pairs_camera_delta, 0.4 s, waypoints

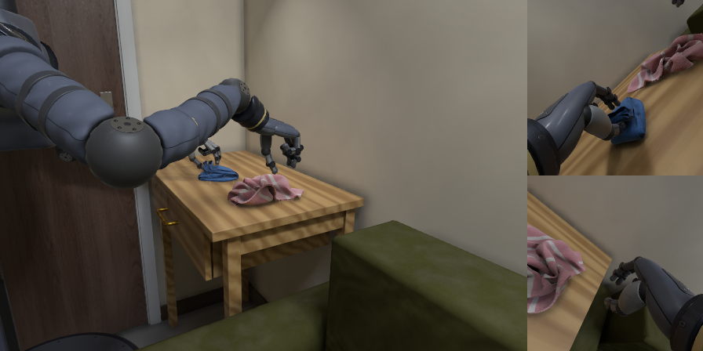R 47 -26 850, 17 91 38, 82 -35 46, 35, tips 15 22 124, 24 72 125, 6 71 125, -10 40 66, -21 39 60. L -181 -38 1188, 53 81 26, -85 52 11, 33, tips 15 -23 124, 23 -71 125, 6 -71 125, -10 -41 65, -21 -39 59. Base. Camera 1144, 0 -96 -28

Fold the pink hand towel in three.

R: position x=+0 y=+0 z=+0 grip=+1 thumb thumb_x=+0 thumb_y=+0 thumb_z=+0 index index_x=+0 index_y=-1 index_z=+0 middle middle_x=+0 middle_y=-1 middle_z=+0 ring ring_x=+0 ring_y=+0 ring_z=-1 little little_x=+0 little_y=+0 little_z=+0 | L: position x=-22 y=-19 z=-6 grip=-1 thumb thumb_x=+0 thumb_y=+0 thumb_z=+0 index index_x=+0 index_y=+0 index_z=+0 middle middle_x=+0 middle_y=+0 middle_z=+0 ring ring_x=+0 ring_y=+1 ring_z=+1 little little_x=+0 little_y=+0 little_z=+0 | base forward=+0 left=+0 turn_left=+0.0
